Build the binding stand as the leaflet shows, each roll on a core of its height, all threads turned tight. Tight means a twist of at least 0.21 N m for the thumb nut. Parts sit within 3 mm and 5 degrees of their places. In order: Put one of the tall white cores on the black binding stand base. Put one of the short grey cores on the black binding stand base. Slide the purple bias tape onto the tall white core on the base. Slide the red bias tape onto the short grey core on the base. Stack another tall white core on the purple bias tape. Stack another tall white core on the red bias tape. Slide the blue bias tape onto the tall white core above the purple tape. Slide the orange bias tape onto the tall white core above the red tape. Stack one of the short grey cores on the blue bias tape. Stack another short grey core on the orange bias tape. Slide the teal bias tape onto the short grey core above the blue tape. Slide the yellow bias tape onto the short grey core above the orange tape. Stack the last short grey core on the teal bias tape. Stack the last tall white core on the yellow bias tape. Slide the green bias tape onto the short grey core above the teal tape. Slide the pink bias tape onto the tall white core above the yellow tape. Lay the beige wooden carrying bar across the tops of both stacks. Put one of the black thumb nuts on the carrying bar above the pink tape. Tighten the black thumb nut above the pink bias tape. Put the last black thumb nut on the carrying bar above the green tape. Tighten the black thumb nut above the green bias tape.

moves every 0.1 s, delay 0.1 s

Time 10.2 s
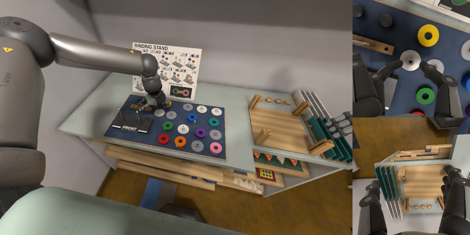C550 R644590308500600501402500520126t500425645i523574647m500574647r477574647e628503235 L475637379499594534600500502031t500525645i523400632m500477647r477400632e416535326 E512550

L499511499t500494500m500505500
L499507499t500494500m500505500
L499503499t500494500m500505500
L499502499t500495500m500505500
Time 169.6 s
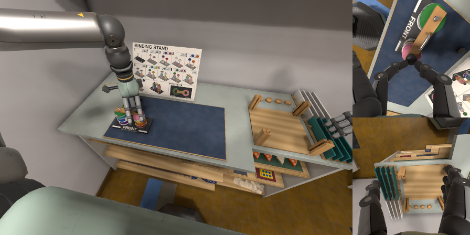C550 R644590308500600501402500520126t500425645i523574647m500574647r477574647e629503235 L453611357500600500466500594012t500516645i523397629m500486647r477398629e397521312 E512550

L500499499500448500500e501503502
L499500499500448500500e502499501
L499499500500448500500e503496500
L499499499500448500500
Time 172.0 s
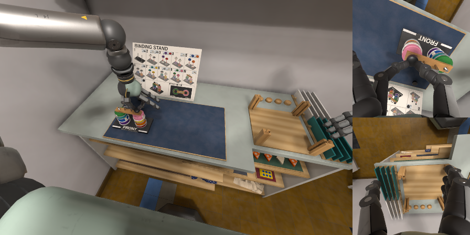C550 R644590309500600501402500520126t500425645i523574647m500574647r477574647e628503236 L453613358500600500400500503011t500516645i523397629m500488645r477398629e399516311 E512550

L498504498500552501500m500496503e502503503
L497504498500552501500m500495503
L497504498500551501500e501504503
L497504498500551501500m500495503e501504503
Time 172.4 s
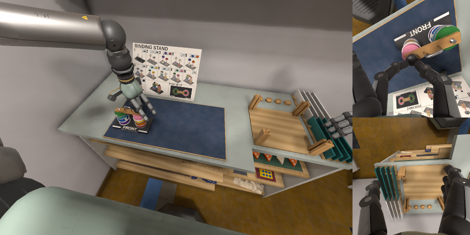C550 R644590309500600501402500520126t500425645i523574647m500574647r477574647e628503236 L453613358501600500431500573011t500516645i523397629m500487646r477398629e399516311 E512550

L497504498500552500500e503499501
L497504499500553500500m500495503e503501502
L497505499500552501500e501505503
L497505499500551501500e502502502
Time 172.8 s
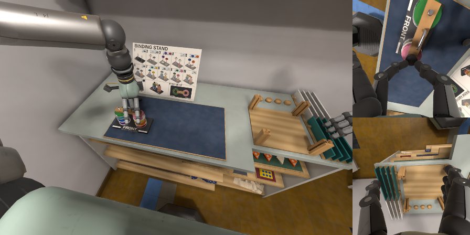C550 R644590309500600501402500520126t500425645i523574647m500574647r477574647e628503236 L453613358501600500502500600012t500516645i523397629m500486647r477398629e399516311 E512550

L497505499500551500500
L497505500501552500500m500495502
L497505500501553500500e499505502
L498505500500548500500e497508503
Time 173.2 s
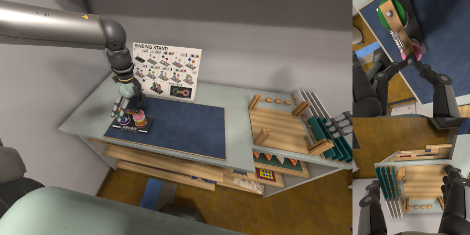C550 R644590309500600501402500520126t500425645i523574647m500574647r477574647e628503236 L453613358500600500572500570012t500516645i523397629m500486647r477398629e400515311 E512550

L498505500500530500500
hold
hold
L498504500500501499500
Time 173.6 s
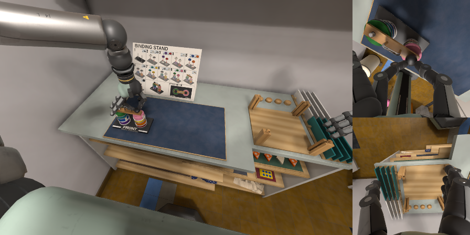C550 R644590309500600501402500520126t500425645i523574647m500574647r477574647e628503236 L453613358499600500595501531012t500516645i523397629m500486646r477398629e400516312 E512550

hold
hold
hold
L499499500501495500500
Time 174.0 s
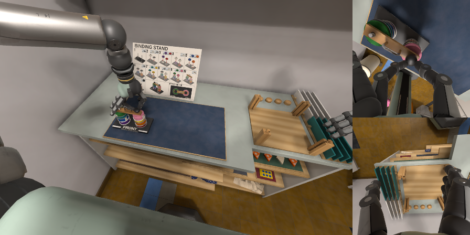C550 R644590309500600501402500520126t500425645i523574647m500574647r477574647e628503236 L453613358500600499595500531012t500516645i523397629m500486646r477398629e400516312 E512550

L499494500501487500500
L498494499500471499500
L498496498500456499500m500502499
L499499498500451500500m500504498
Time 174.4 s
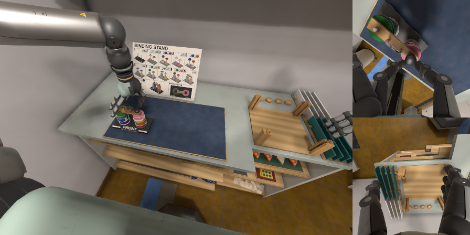C550 R644590308500600500402500520126t500425645i523574647m500574647r477574647e628503235 L453611357500600500585500553016t500516645i523397629m500482649r477398629e399517311 E512550

L500500499500450500500e500505503
L500500500500448500500
L499499500500448500500
L499499499500448500500e501503502
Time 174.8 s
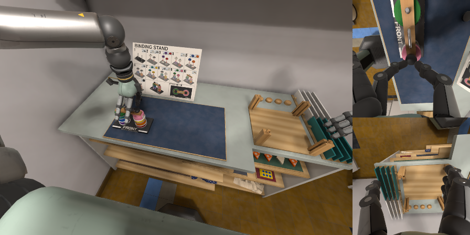C550 R644590308500600501402500520126t500425645i523574647m500574647r477574647e629503235 L453611358500600500525500597013t500516645i523397629m500485647r477398629e397520312 E512550

L499499499500449500500e504495500
L500499499500449500500
L500500499500448500500e502503503
L499501499499448500500e502499501
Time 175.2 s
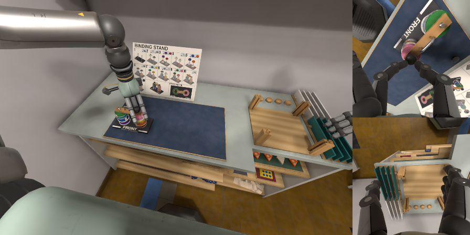C550 R644590308500600501402500520126t500425645i523574647m500574647r477574647e629503235 L453611358500600500449500586013t500516645i523397629m500485647r477398629e397520312 E512550

L499499499500448500500e503496500
L500499499500449500500
L500500499500449500500
L499500499500448500500e501500501
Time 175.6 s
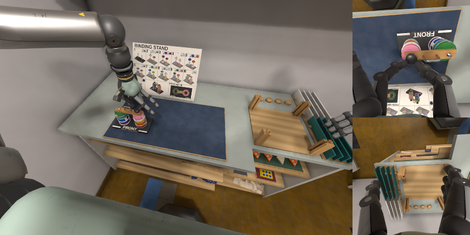C550 R644590308500600501402500520126t500425645i523574647m500574647r477574647e628503235 L453611358500600500403500524013t500516645i523397629m500485647r477398629e398520312 E512550

L498499499500449500500e503494499
L499499499500449500500
L500500499500449500500e500504502
L499500499500449500500e502497500
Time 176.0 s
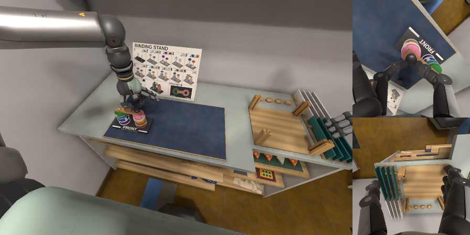C550 R644590308500600501402500520126t500425645i523574647m500574647r477574647e628503235 L453611358500600500414500448013t500516645i523397629m500485647r477398629e398520312 E512550

L499499499500449500500e502496500
L499499499500448500500
L499500499500453500500
L499505499500479500500e501504502
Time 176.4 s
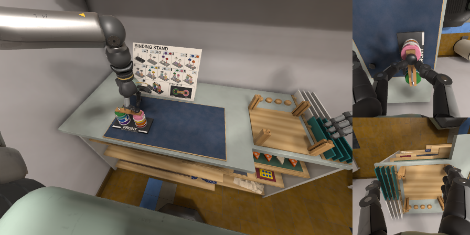C550 R644590308500600501402500520126t500425645i523574647m500574647r477574647e629503235 L453611358500600499476499403013t500516645i523397629m500485647r477398629e397520312 E512550

L499509499500507500500e502501502
L500506499501530500500e502499501
L500503499500544499500e503496500
L500502499500550500500
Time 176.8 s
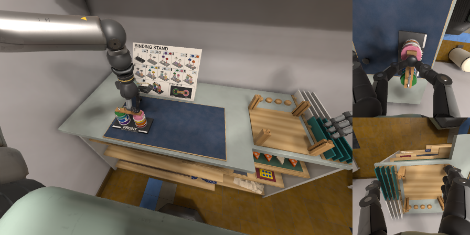C550 R644590308500600501402500520126t500425645i523574647m500574647r477574647e629503235 L453613358500600500475500403012t500516645i523397629m500486646r477398629e398521312 E512550

L500502499500552500500
L499502498500553500500
L499502498500552500500m500500501
L499502498500552500500
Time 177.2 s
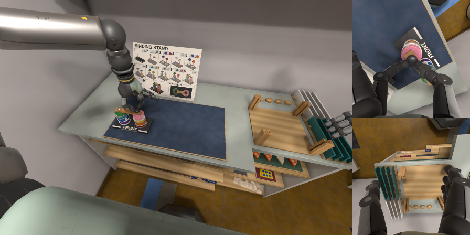C550 R644590309500600501402500520126t500425645i523574647m500574647r477574647e628503236 L453613358500600500415500447012t500516645i523397629m500486646r477398629e398519312 E512550

L499502499500552500500e505494500
L499503499500551500500
L498503498500552500500
L498503499500552500500e502502502
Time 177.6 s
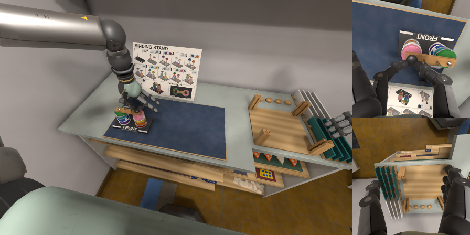C550 R644590309500600501402500520126t500425645i523574647m500574647r477574647e628503236 L453613358500600500403500522012t500516645i523397629m500486646r477398629e399516311 E512550

L498503499500552501500
L498503499500552501500
L498503499500552500500e501503503
L498503499500552500500
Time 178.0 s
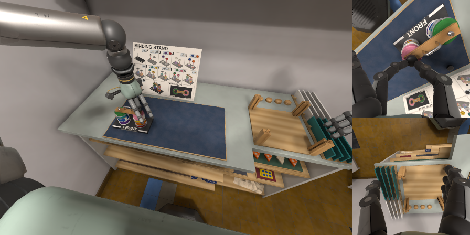C550 R644590309500600501402500520126t500425645i523574647m500574647r477574647e628503236 L453613358500600500446500584012t500516645i523397629m500486647r477398629e400515311 E512550

L497503499500552500500
L497503499501552500500e501502501
L497503500501552500500
L498503500500551500500t500500501
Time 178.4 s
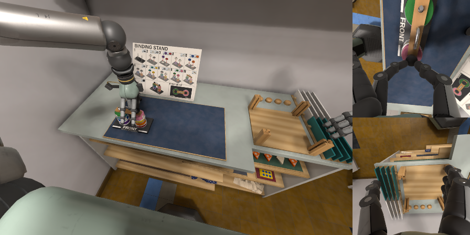C550 R644590309500600501402500520126t500425645i523574647m500574647r477574647e628503236 L453613358501600500521500598013t500515645i523397629m500485647r477398629e399516311 E512550

L498503500500552500500e503500502
L498503500501553500500
L498503500501549500500e500503502
L499503500501530500500m500502500
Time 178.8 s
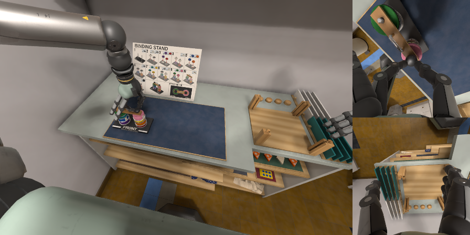C550 R644590309500600501402500520126t500425645i523574647m500574647r477574647e628503236 L453613358500600499584500554012t500515645i523397629m500485647r477398629e400515311 E512550

Lt500501500
hold
L499503501500501500500
hold
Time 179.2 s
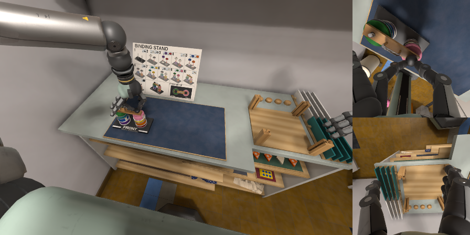C550 R644590309500600501402500520126t500425645i523574647m500574647r477574647e629503236 L453613358500600500595500531013t500515645i523397629m500485647r477398629e400516311 E512550

Lm500503500
L499503500t500501500
L499500500500498499500
L499495500500492499500
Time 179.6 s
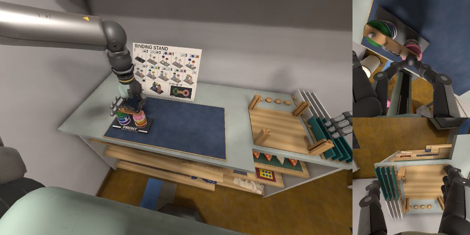C550 R644590309500600501402500520126t500425645i523574647m500574647r477574647e629503236 L453613358500600500595501531013t500516645i523397629m500485647r477398629e400516311 E512550

L499493500500481500500
L500495499501465500500
L500498498501453500500m500499500
L499499498500450500500t500499500
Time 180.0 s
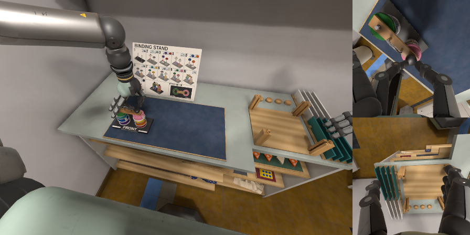C550 R644590308500600501402500520126t500425645i523574647m500574647r477574647e628503235 L453612358500600500581500558011t500516645i523397629m500488647r477398629e399516311 E512550

L499499499500467500500
L499500500500488500500
hold
hold
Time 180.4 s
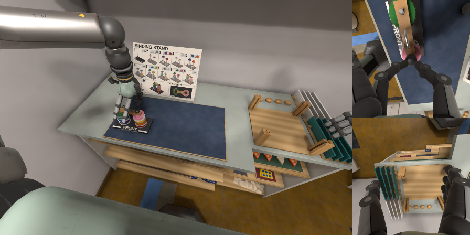C550 R644590308500600501402500520126t500425645i523574647m500574647r477574647e629503235 L453612358500600500544500590012t500516645i523397629m500486647r477398629e398519311 E512550

L499499499500478500500
L499499499500455500500
L500500499500447500500e500504502
L500499499500448500500e503496500
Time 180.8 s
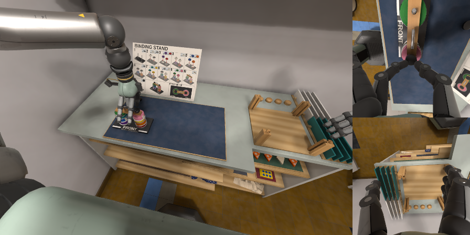C550 R644590308500600501402500520126t500425645i523574647m500574647r477574647e629503235 L452612358500600500512500599011t500515645i523397629m500486647r477398629e397521312 E512550

L500499499500447500500
L500499499500448500500e501503502
L499500499500448500500e502498501
L499499499500447500500e503495500
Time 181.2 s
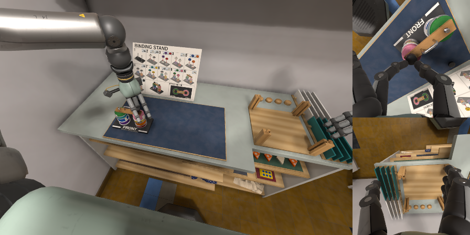C550 R644590308500600501402500520126t500425645i523574647m500574647r477574647e628503235 L453611358500600500437500578011t500515645i523397629m500486647r477398629e397521312 E512550

L499499499500447499500
L499499499500448500500e500505502
L499500499500448500500e503497501
L500499499500447500500
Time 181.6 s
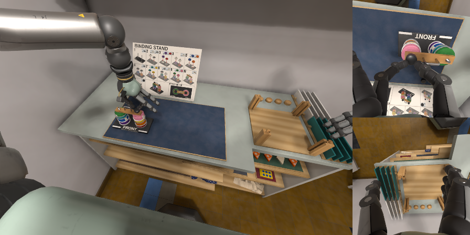C550 R644590308500600501402500520126t500425645i523574647m500574647r477574647e629503235 L453611358500600500400500498011t500515645i523397629m500486647r477398629e398520312 E512550

L500499499500448500500e500502501
L499500499500447500500e501502501
L499499499500447500500e503496500
L499499499500447499500
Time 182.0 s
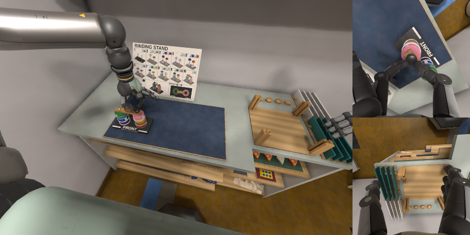C550 R644590308500600501402500520126t500425645i523574647m500574647r477574647e629503235 L453611358500600500425500434011t500515645i523397629m500486647r477398629e398520312 E512550

L499499499500447500500e500504502
L499501499500452500500
L500505500501478500500
L499509499500507500500
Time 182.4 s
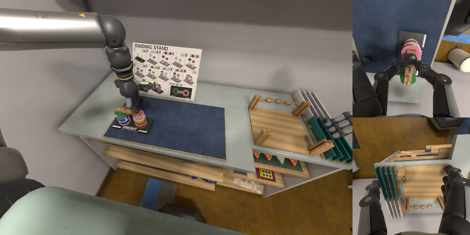C550 R644590308500600501402500520126t500425645i523574647m500574647r477574647e629503235 L453612358500600500497500400011t500515645i523397629m500486647r477398629e397522312 E512550

L499506499500530500500e503497501
L499504498500545500500e504494500
L499503498500551500500e504495500
L499503498499552500500m500498501
